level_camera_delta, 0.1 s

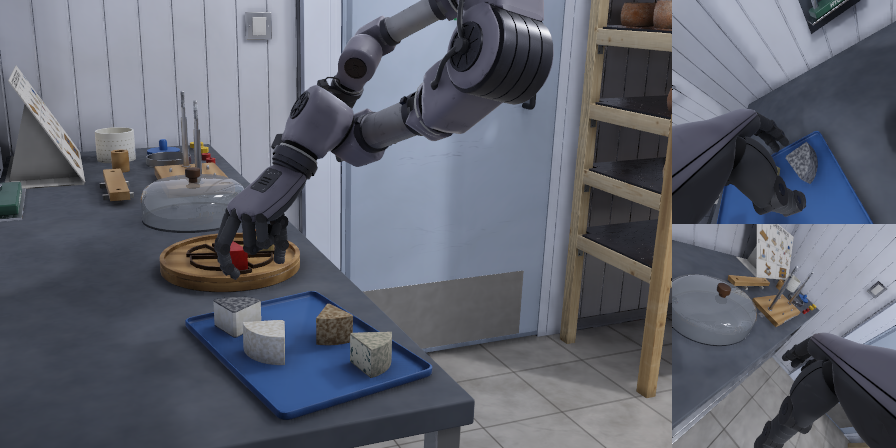R -25 318 1583, 0 100 0, -56 0 83, 96, tips 15 -12 123, 26 105 124, 5 106 125, -16 106 122, -40 102 103. L -114 364 1030, 0 100 1, 78 -1 63, 65, tips 15 -7 124, 24 -86 125, 5 -87 125, -11 -40 66, -27 -38 60. Base. Camera 466, 0 29 96, 100 0 0

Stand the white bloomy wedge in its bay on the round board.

R500500501500500500500 L515500445499485500499t500500500i500500500m500500500r500500500l500500499 B500500500
